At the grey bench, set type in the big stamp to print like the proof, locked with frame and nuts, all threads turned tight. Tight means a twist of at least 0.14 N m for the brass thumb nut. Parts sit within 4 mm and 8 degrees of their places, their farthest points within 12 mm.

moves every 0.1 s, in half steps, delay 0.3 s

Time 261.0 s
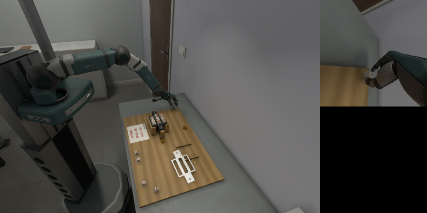C538 R532684486559578480533499594013t515527625i515566625m506543574e451569441

R502498498500500500500t500504500i500496500m500500501
hold
R500500500
Rm500500498
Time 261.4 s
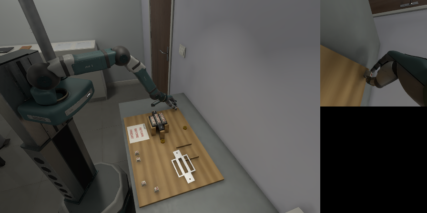C538 R532684486565573481528500596006t515532624i515562626m506543575e451569442

R500500500502502504500t500503499i500497499m500500497
R502498500510516521500
R506498501518532541500
R506498501524542546500m500500499
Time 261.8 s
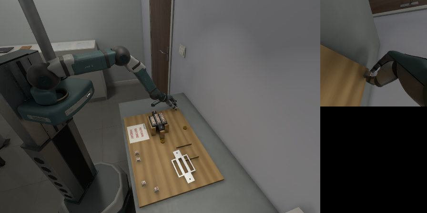C538 R532684486565574481528500596006t515532625i515561625m506544573e451569442

R506498499526546544500
R504498500530548537500
R504498500531550533500
R504500498535552529500
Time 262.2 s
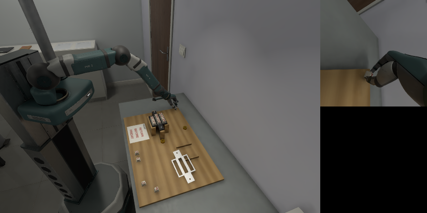C538 R532684486534592481554498584005t515532624i515561625m506544572e452568440

R504500496536554523500t501502500i500499500
R502502496538554519500t500501500
R502500496538548515500t500499500i500501500
R502498498t500497500i500503500
